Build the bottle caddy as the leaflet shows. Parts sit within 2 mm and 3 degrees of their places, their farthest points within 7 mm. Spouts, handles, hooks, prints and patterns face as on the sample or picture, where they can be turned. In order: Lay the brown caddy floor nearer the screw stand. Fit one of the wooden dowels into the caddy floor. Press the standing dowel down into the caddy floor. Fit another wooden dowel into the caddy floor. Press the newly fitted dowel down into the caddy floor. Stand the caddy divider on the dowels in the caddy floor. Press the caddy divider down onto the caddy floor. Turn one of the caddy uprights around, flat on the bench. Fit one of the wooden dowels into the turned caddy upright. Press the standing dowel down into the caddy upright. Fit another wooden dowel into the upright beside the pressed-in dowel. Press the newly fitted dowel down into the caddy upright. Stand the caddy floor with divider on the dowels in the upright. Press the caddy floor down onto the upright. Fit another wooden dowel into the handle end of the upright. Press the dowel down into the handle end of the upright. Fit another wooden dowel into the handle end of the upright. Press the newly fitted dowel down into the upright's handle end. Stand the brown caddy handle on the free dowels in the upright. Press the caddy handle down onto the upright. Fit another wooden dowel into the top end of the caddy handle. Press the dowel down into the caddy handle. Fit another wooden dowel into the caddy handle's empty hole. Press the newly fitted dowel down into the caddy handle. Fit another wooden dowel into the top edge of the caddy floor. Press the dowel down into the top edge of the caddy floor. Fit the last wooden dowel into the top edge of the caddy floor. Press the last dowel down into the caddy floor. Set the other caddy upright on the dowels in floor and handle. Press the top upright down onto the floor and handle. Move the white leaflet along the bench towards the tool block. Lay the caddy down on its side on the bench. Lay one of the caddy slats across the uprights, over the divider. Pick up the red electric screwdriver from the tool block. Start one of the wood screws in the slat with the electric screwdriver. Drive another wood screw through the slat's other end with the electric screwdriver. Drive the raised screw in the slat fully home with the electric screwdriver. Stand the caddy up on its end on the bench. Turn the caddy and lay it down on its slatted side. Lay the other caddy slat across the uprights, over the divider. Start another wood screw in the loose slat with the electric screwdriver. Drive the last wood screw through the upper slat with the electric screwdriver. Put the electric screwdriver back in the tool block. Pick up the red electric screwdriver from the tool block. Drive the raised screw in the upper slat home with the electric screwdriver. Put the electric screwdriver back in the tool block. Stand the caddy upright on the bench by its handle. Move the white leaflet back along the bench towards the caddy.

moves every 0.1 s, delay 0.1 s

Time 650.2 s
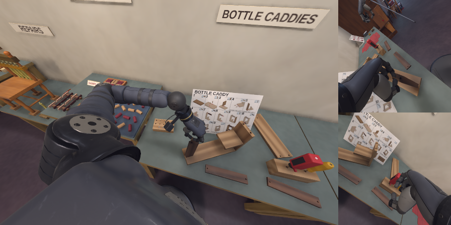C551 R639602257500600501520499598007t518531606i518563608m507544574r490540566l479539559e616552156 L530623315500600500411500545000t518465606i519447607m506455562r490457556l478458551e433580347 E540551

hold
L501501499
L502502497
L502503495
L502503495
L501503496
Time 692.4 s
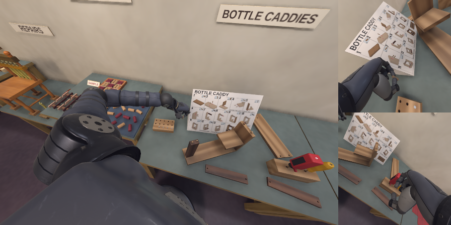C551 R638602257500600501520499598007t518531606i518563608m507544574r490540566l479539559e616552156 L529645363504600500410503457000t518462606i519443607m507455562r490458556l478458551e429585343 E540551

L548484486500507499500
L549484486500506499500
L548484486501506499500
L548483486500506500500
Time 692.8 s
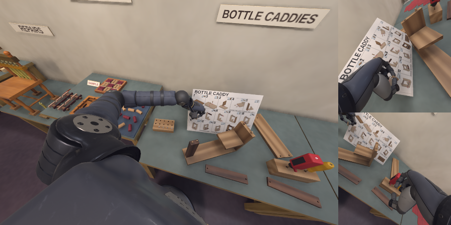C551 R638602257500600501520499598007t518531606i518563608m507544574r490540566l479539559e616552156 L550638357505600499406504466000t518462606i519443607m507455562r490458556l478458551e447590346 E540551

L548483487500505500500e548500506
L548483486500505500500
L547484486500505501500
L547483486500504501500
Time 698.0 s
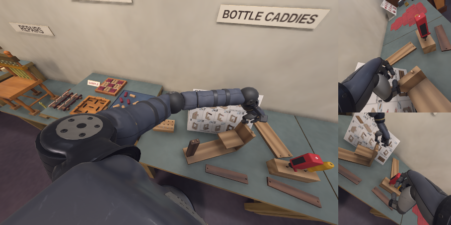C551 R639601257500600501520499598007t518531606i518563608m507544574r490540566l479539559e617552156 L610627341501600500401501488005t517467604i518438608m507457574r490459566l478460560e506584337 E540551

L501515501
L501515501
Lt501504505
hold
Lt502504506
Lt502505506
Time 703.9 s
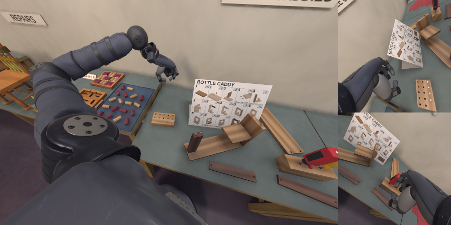C550 R639582257500600501520499598007t518531606i518563608m507544574r490540566l479539559e618552158 L500583374500600501407500464006t518469606i518438608m507457574r490459566l478460560e406553337 E540551

R501502505499499500500 L500502503499500500500 B533502552
B538502558
B535502551
B526501538
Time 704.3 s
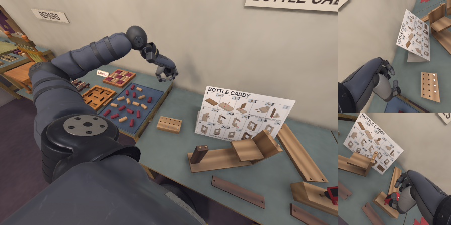C551 R638583257499600500519500598007t518531606i518563608m507544574r490540566l479539559e617552157 L499583373500600500407500464006t518469606i518438608m507457574r490459566l478460560e405552334 E540551

L498498496 B512500519
hold
R498498493 L499497495
hold
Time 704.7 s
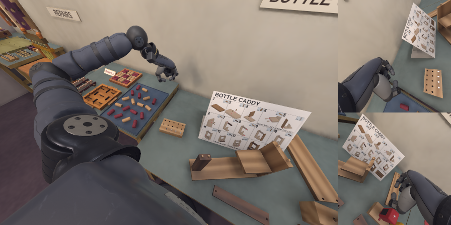C550 R639582257500600500519500598007t518531606i518563608m507544574r490540566l479539559e618552158 L500583373500600500407500464006t518469606i518438608m507457574r490459566l478460560e406553336 E540551

hold
hold
hold
hold
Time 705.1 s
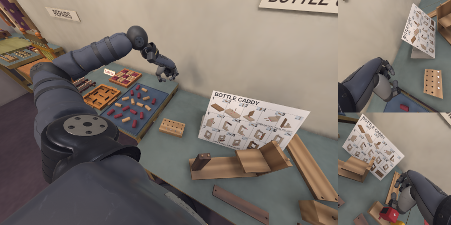C551 R638583257500600500519500598007t518531606i518563608m507544574r490540566l479539559e617552157 L500583373500600500407500464006t518469606i518438608m507457574r490459566l478460560e406553335 E540551

hold
hold
hold
E487499
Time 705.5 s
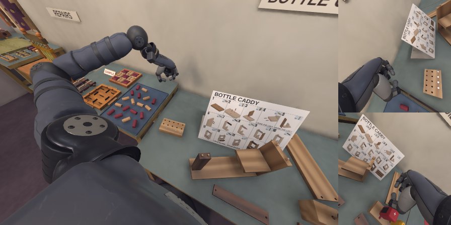C551 R638583257500600500519500598007t518531606i518563608m507544574r490540566l479539559e617552158 L500583373500600500407500464006t518469606i518438608m507457574r490459566l478460560e406553335 E540551

E461497
E427495
E396493
E374491
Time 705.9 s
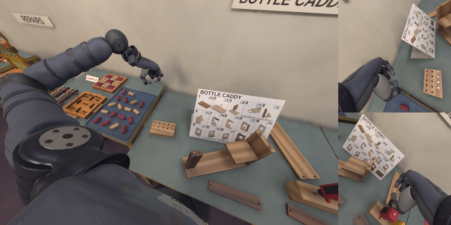C550 R629583289500600500495500600007t518531606i518563608m507544574r490540566l479539559e633552188 L467583368500600500418500442006t518469606i518438608m507457574r490459566l478460560e384553309 E526550

E367490
E375491
E398492
E432495
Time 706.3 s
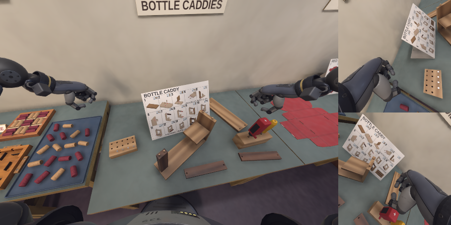C547 R583584346500600500444500583007t518531606i518563608m507544574r490540566l479539559e639553261 L403584331500600500460500409006t518469606i518438608m507457574r490459566l478460560e363553238 E495548

hold
hold
hold
hold
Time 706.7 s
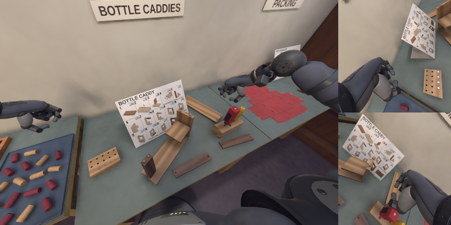C547 R569584355500600500434500576007t518531606i518563608m507544574r490540566l479539559e634553277 L392584318500600500471500404006t518469606i518438608m507457574r490459566l478460560e364554220 E488547

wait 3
Rt500498503i499504503m500500502
Rt500483513i498521508m499506517r500499506l501499503
Rt499457515i498540509m497534538r498514534l500500519
Rt496441500i502552500m497564536r495552548l496527543
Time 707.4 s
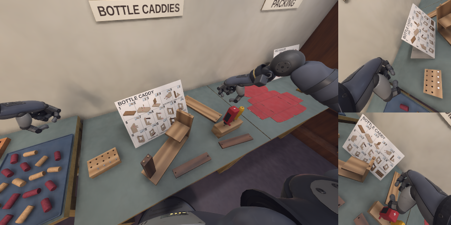C547 R569584355500600500434500576039t518514620i516584616m505551594r490540577l479537565e634553277 L392584318500600500471500404006t518469606i518438608m507457574r490459566l478460560e364554220 E488547

Rt497452489i505541493m498576515r495586530l490568535
Rt496473485i505526490m501552498r500572507l490581506
Rt500491492i503513494m501524494r502538492l493559482
Rt501496496i501506497m501510496r502515492l499525481
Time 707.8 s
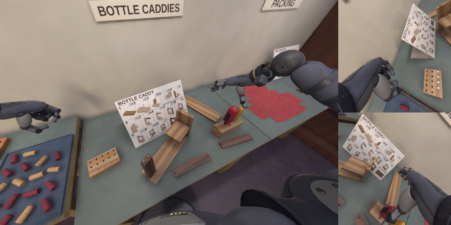C547 R569584355500600500434500575096t514465608i521628608m504625611r487623609l469617592e634553277 L392584318500600500471500404006t518469606i518438608m507457574r490459566l478460560e364554220 E488547

Rt502500500i500500501m500502501r500503500l502504496
R500502502500501500500t501509507i500490508m500491508r500492508l504489510
R500504504500503500500t500512509i500487510m500488509r500489509
R499510509500507500500t500512509i500486510m500487509r500487509l501490509
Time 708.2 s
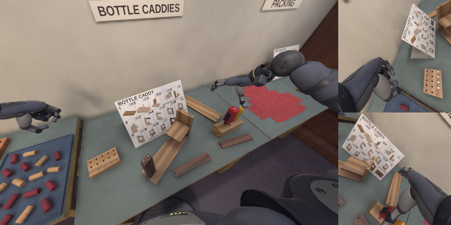C547 R569585356500600500436500577096t515471613i521622614m504621617r488620614l472614595e634553278 L392584318500600500471500404006t518469606i518438608m507457574r490459566l478460560e364554220 E488547

R499515515500511499500t500508505i500494504m500495504r500494504
R499520520500515499500i500494503m500495503r500495503
R498524523500517499500t500503502i500496502m500497502
R498526524500518500500i500499500m500499500
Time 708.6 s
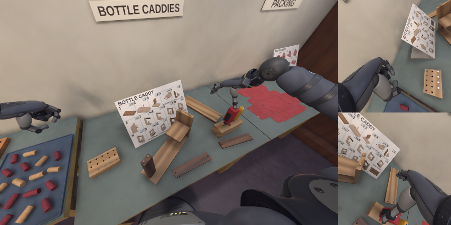C547 R568593364501600499453501588096t515480619i521612620m504613622r488613618l472610599e632558283 L392584318500600500471500404006t518469606i518438608m507457574r490459566l478460560e364554220 E488547

R499526524500518499500t500498498i500497502m500497501
R499525524500519499500t500497498i500500501m500499501
R499525524500519499500t500504501i500502499m500501500
R499526524500518499500t500509504i500501499m500500499
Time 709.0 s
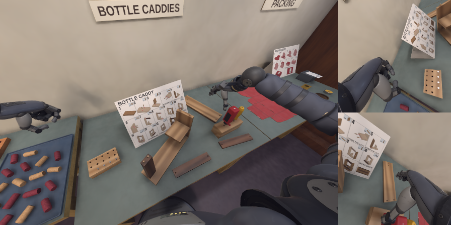C547 R568604374501600498479502598096t515479618i521612621m504612622r488612619l472610599e627565292 L392584318500600500471500404006t518469606i518438608m507457574r490459566l478460560e364554220 E488547

R499526524501518500500t500503502i500499500m500500499
R499526524501518500500t500499500i500497502m500498501
R500525523501518499500t500495498i500501500m500501500
R500525522501518499500t500499499i501500500m500500501
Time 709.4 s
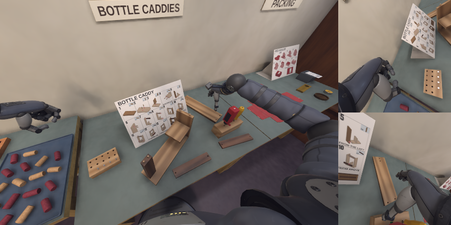C547 R568615385501600499506501600096t515482620i521611621m504611622r488612619l472610599e619572300 L392584318500600500471500404006t518469606i518438608m507457574r490459566l478460560e364554220 E488547

R500526522502519500500
R500527522502519500500i500499500
R500527522502518500500e478514516
R500528523503518501500e477513515
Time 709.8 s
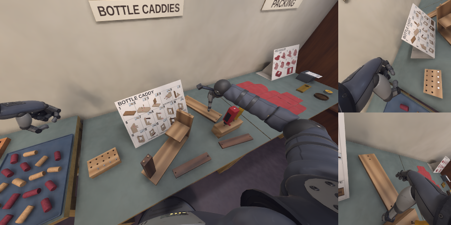C547 R568626394501600500533499594096t515482620i521611621m504612623r488612619l472610599e610579307 L392584318500600500471500404006t518469606i518438608m507457574r490459566l478460560e364554220 E488547

R501529524504518501500
R501532523504518501500
R501533524504517502500
R501530523504516502500
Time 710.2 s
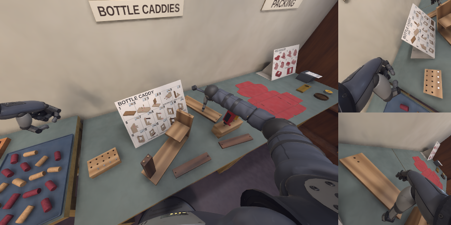C547 R568640405499600506557496582096t515482620i521611621m504612623r488612619l472610599e598586313 L392584318500600500471500404006t518469606i518438608m507457574r490459566l478460560e364554220 E488547

R500527521504514502500
R500520516503511501500
R500513510502507501500
R501506505
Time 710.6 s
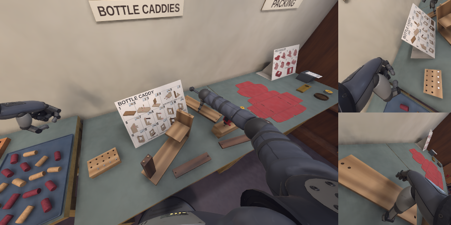C547 R568649412498600510570495572096t515482620i521611621m504612623r488612619l472610599e587590317 L392584318500600500471500404006t518469606i518438608m507457574r490459566l478460560e364554220 E488547

R501502501501501500500
hold
hold
hold
R500503500
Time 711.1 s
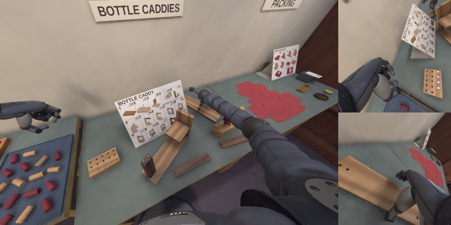C547 R568650412498599510570494571096t515482620i521611621m504612623r488612619l472610599e587590317 L392584318500600500471500404006t518469606i518438608m507457574r490459566l478460560e364554220 E488547

R501507500
R502511499
R502513499
R501513500
